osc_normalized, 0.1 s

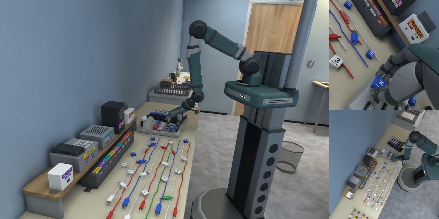R 443 -118 875, 8 -12 -99, 97 -20 11, 19, tips 15 29 124, 24 63 126, 7 62 125. Base. Camera 846 963 1373, -29 -90 -32, -96 29 5

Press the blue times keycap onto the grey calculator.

[0.005, -0.167, -0.003, -0.021, -0.020, -0.085, 0.91, 0.000, 0.000, 0.000, 0.000, 0.000, 0.000, 0.000, 0.000, 0.000, 0.000, 0.000, 0.000]
